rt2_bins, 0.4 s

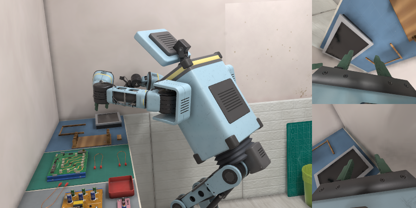R 774 -112 907, 73 24 -64, 31 -95 0, 62. L 679 111 918, 34 -6 -94, 21 98 1, 62. Base. Camera -808 1466 1411, 60 -76 -24, -79 -61 -6

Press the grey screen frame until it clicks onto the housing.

0 119 125 149 128 128 128 92 124 129 153 128 128 128 92 128 128 128
